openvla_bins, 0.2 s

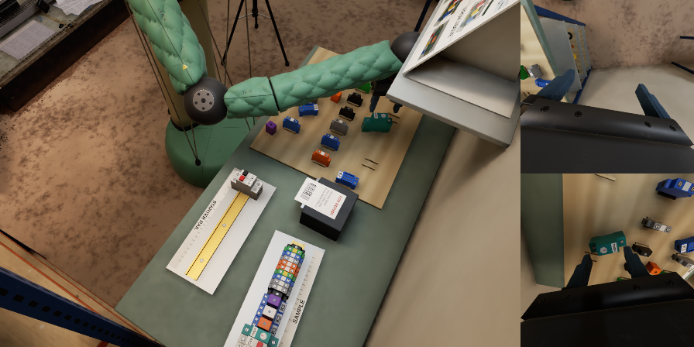R 356 -189 1081, 0 50 87, -100 -3 2, 57. L 484 -698 1216, -1 50 86, 74 -58 34, 110. Base. Camera 953, 0 -50 -86

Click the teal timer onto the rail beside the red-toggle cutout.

128 128 127 128 128 128 132 127 128 127 128 128 128 255 128 128 128
